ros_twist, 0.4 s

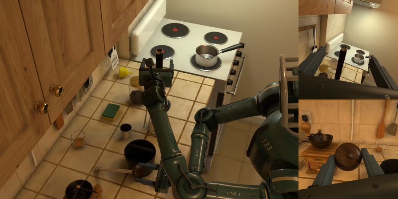R 550 91 180, 100 -3 -5, -2 -97 23, 51. L 530 -138 540, 12 -99 -8, -99 -12 0, 88. Base. Camera 331 912 1329, 16 -72 -67, -98 -21 0

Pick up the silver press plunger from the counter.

right_twist: {linear: {x: 0.107, y: -0.022, z: 0.116}, angular: {x: -0.08, y: -0.44, z: 0.51}}
right_gripper: {position: 0.039}
left_twist: {linear: {x: 0.000, y: 0.000, z: 0.000}, angular: {x: 0.00, y: 0.00, z: 0.00}}
left_gripper: {position: 0.088}
cmd_vel: {linear: {x: 0.000, y: 0.000}, angular: {z: 0.000}}
